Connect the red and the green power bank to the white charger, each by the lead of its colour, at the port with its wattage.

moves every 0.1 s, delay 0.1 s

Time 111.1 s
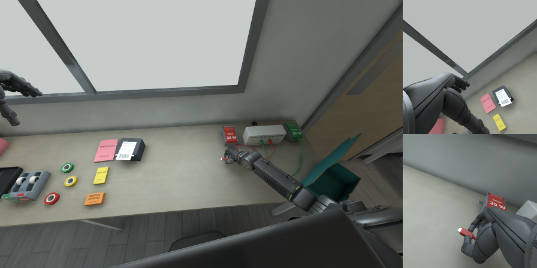C552 R532682354459591499501502600002t515529591i515549592m505538553r491535547l482535543e587615271 L399557321500600500520500402081t513510603i518411604m503410605r489410602l476412586e373530231 E488552

R511498509499534499500
R511498508499534499500
R510498508499534498500
R510498507499534499500e457510496
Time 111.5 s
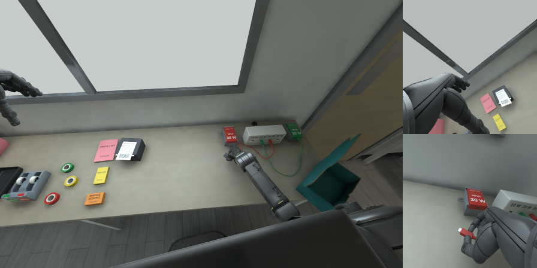C552 R537680358463592515542502591002t515529591i515549592m505538552r491535547l482535543e572623261 L399558321500600500520500402081t513510603i518411604m503410605r489410602l476412586e373530231 E488552

R509499507498533499500e468505506
R508499508499533499500e478501515
R508499510499533499500e482499521
R508499510499533500500e484497526
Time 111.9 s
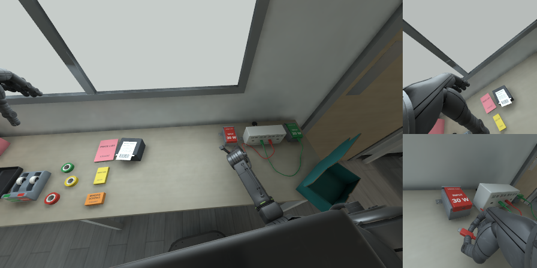C552 R540680361472592527575503566002t515529591i515549592m505538552r491535547l482535543e560626262 L399558321500600500520500402081t513510603i518411604m503410605r489410602l476412586e373530231 E488552

R508499511499533500500e481496528
R508499511499533500500e475494529
R508500511499533500500
R506500510499530500500
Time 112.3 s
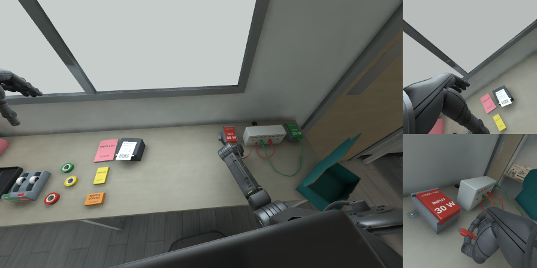C552 R543680366485592535595503531002t515529591i515549592m505538552r491535547l482535543e553625271 L399558321500600500520500402081t513510603i518411604m503410605r489410602l476412586e373530231 E488552

R505501509499525500500
R503502509499518500500
R503503509500511500500
R502503506
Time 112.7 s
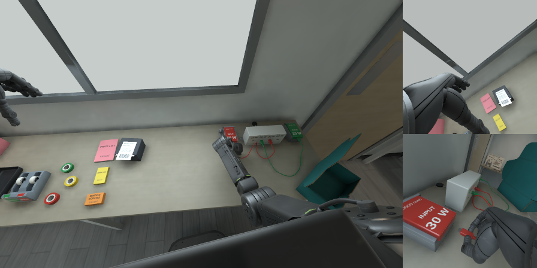C552 R545681370496593537600504502002t515529591i515549592m505538552r491535547l482535543e545621281 L399558321500600500520500402081t513510603i518411604m503410605r489410602l476412586e373530230 E488552

R502501503500502500500
hold
R501499499
hold
hold
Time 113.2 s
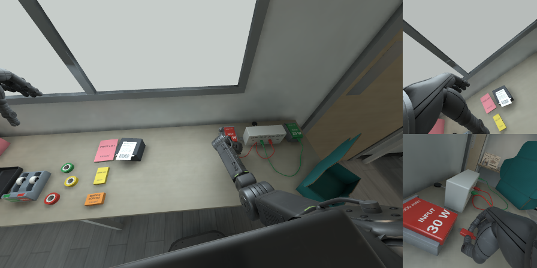C552 R546681371497593537600503498002t515529591i515549592m505538552r491535547l482535543e543619284 L399558321500600500520500402081t513510603i518411604m503410605r489410602l476412586e373530230 E488552

R501500501500498499500
R501500502501495497500
R501500503501493495500
R501500503502493494500
R501500503502494495500
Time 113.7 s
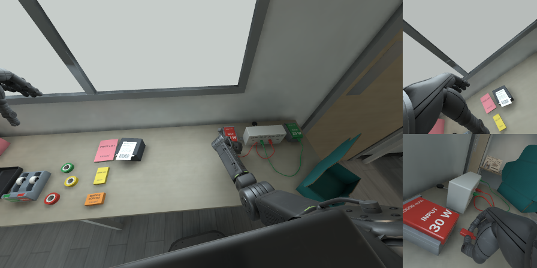C552 R546681372499593538600500503002t515529591i515549592m505538552r491535547l482535543e543619284 L399558321500600500520500402081t513510603i518411604m503410605r489410602l476412586e373530230 E488552

R501499502501496497500
R501499501
R501499500500499499500
R501500500
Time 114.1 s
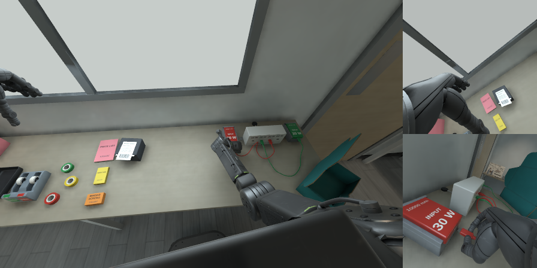C552 R546681373501592539599495509002t515529591i515549592m505538552r491535547l482535543e544619284 L399558321500600500520500402081t513510603i518411604m503410605r489410602l476412586e373530230 E488552

hold
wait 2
R501499500
R501500501501499500500
R500500503
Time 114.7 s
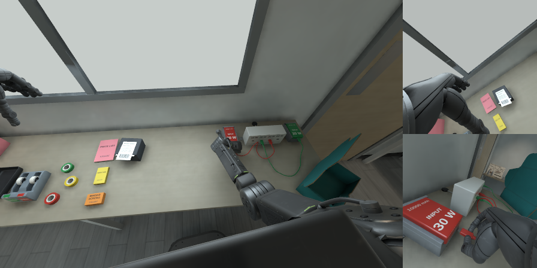C552 R546681373501592539599495509002t515529591i515549592m505538552r491535547l482535543e544619285 L399558321500600500520500402081t513510603i518411604m503410605r489410602l476412586e373530230 E488552

R501500504500500500500
R501500505500504500500
R500500505500507500500
R500499504500506500500
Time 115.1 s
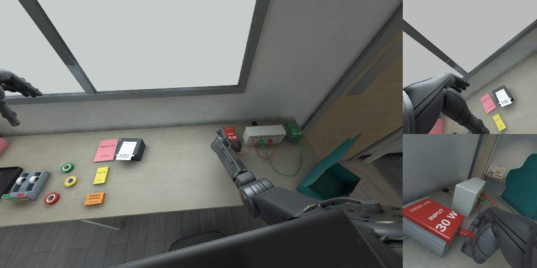C552 R546682374502592539599494509002t515529591i515549592m505538552r491535547l482535543e543618287 L399558321500600500520500402081t513510603i518411604m503410605r489410602l476412586e373530230 E488552

hold
hold
hold
hold
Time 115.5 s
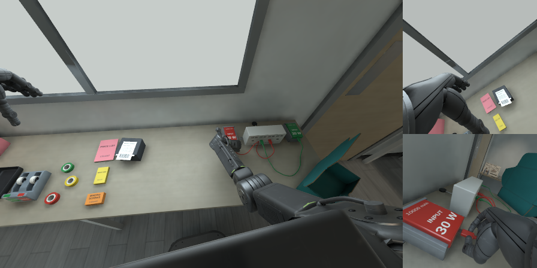C552 R546682375504592539600494503002t513529590i515550592m505538552r491535547l482535543e541617290 L399558321500600500520500402081t513510603i518411604m503410605r489410602l476412586e373530231 E488552

hold
R500499501t506525480i507472474r500501500
R501500497500496500500
R501500493500493500500
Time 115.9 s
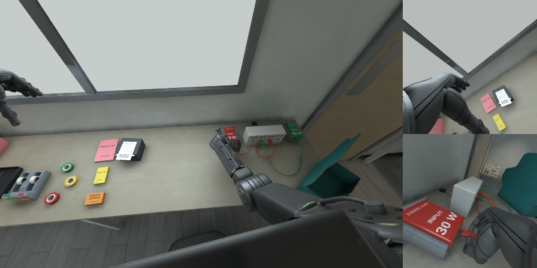C552 R546682375504592539600494503001t512530590i515550592m505538552r491536547l482535543e541617290 L399558321500600500520500402081t513510603i518411604m503410605r489410602l476412586e373530231 E488552

R501499492500494500500
R500497494
hold
hold
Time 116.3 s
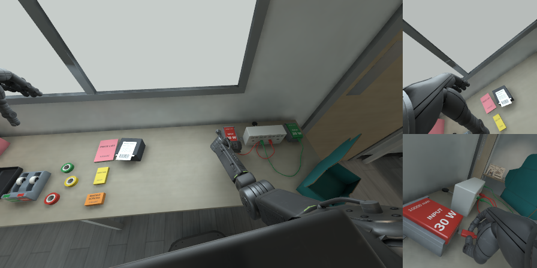C552 R546681373502592539599494510001t513530590i516550592m505538552r491536547l482535543e544619285 L399558321500600500520500402081t513510603i518411604m503410605r489410602l476412586e373530230 E488552

hold
hold
hold
hold
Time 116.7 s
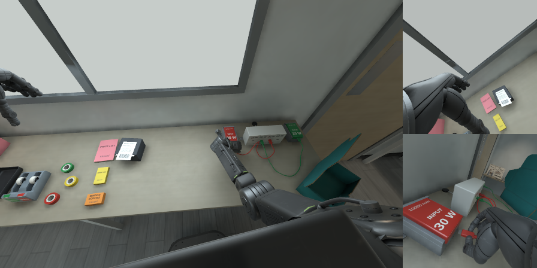C552 R545681373502592539599494510001t513530590i516550592m505538552r491536547l482535543e544619285 L399558321500600500520500402081t513510603i518411604m503410605r489410602l476412586e373530230 E488552

R501500499501503501500
R500500500502507501500
R500500501503510501500
R500500501503511501500
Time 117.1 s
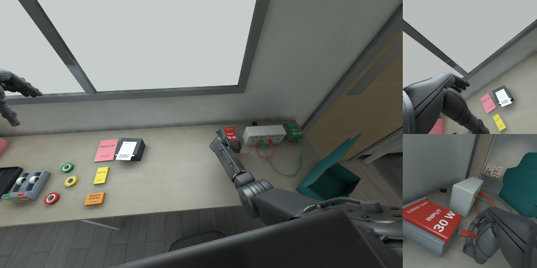C552 R545681373503591540600495504001t513530590i516550592m505538552r491536547l482535543e543619286 L399558321500600500520500402081t513510603i518411604m503410605r489410602l476412586e373530230 E488552

R500499501502510501500
R500499501501507501500
R501499502501504501500
R501500503
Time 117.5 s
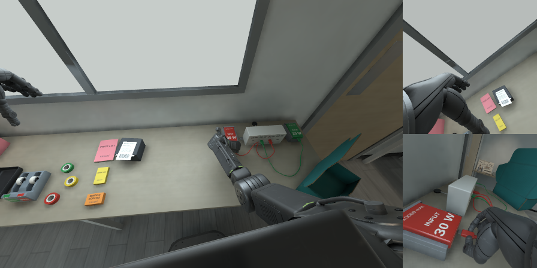C552 R545681374507590542600496493001t513530590i516550592m505538552r491536547l482535543e540616289 L399558321500600500520500402081t513510603i518411604m503410605r489410602l476412586e373530230 E488552

R500500505500504500500
R500499505500507500500
R500499504
R501499503500503500500t507525481i507472474
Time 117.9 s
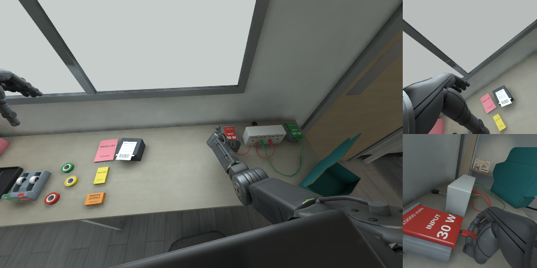C552 R545681376509590542599496487001t512530590i516550592m505538552r491536547l482535543e538614294 L399558321500600500520500402081t513510603i518411604m503410605r489410602l476412586e373530231 E488552

hold
hold
hold
R501500503500503501500
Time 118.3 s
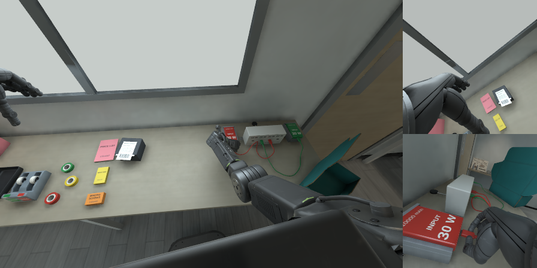C552 R545681376510590542599496486001t512530590i515550592m505538552r491536547l482535543e537612295 L399558321500600500520500402081t513510603i518411604m503410605r489410602l476412586e373530231 E488552

R501500505500505500500
R500500506500506500500
R501500506500505500500
hold
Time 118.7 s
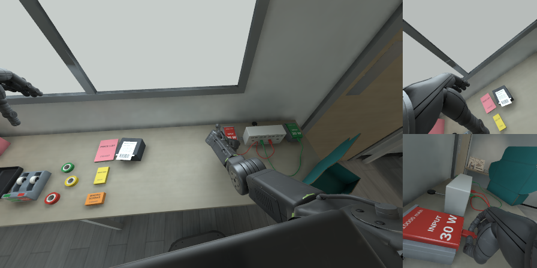C552 R545681377512590541598495480001t512530590i515550592m505538552r491536547l482535543e535609300 L399558321500600500520500402081t513510603i518411604m503410605r489410602l476412586e373530231 E488552

hold
Rt509524483
hold
hold
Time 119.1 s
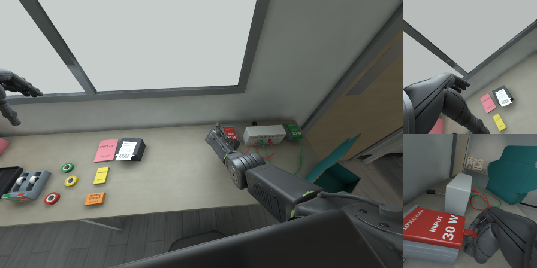C552 R545682378513590541598496479000t512531589i515551592m505538552r491536547l482535543e534606303 L399558321500600500520500402081t513510603i518411604m503410605r489410602l476412586e373530231 E488552

hold
R502498501500496500500t507518489i506476482e509510491
R502498500500492500500t503507497i502490495e514518483
R502498499500492500500t500499500i500501500
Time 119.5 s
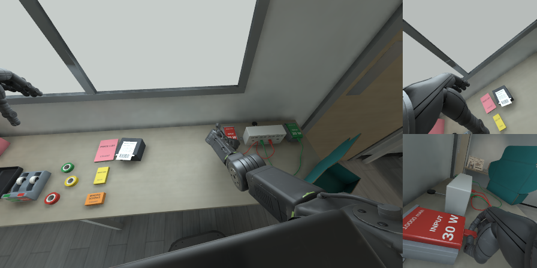C552 R545682378512590541598496481001t512531589i515550593m505538552r491536547l482535543e535606302 L399557321500600500520500402081t513510603i518411604m503410605r489410602l476412586e373530231 E488552

R502498499500494501500i500502500
R502500495499493502500t500498499i500503500
R503501490498488502500t500498500i500502500
R504501486498485503500t500496500i499503500
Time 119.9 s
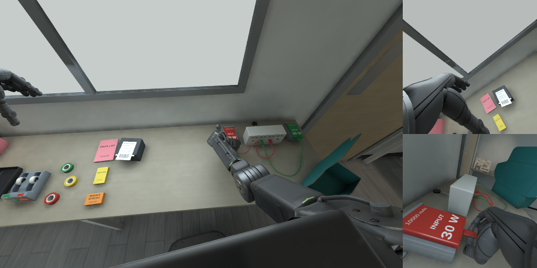C552 R545681376506591541600497491004t512529589i515553593m505538552r491536547l482535543e539612295 L399557321500600500520500402081t513510603i518411604m503410605r489410602l476412586e373530230 E488552

R505501485498484503500t500497500
R503501489499489502500t501498500i500501499m500499504r500498502l500499503
R502501495500494501500t502499501m500500505r500498503
Rt502499501i500499499m500500506r500498506l500498505
